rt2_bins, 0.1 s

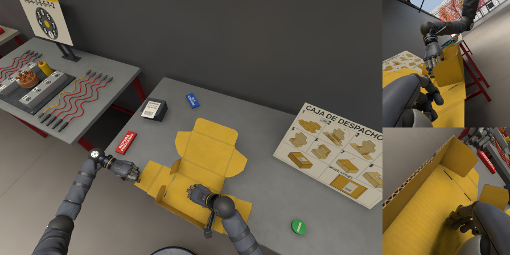R 477 5 816, 18 1 -98, 1 100 1, 84, tips 13 -3 124, 19 97 125, 4 94 125, -13 98 122, -28 96 107. L 417 322 825, -2 -53 -85, -11 84 -53, 26, tips 16 -19 106, 16 -75 107, 6 -43 74, -10 -40 66, -21 -39 60. Base. Camera 315 -111 1702, 46 31 -83, 45 -89 -8

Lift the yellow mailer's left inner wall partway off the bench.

0 128 128 128 128 128 128 72 128 128 128 128 128 128 128 129 128 128 128 128 128 128 128 128 124 122 128 128 128 186 128 128 128 128 128 128 128 128 128 128 128 128 128 128 128 128 128 128
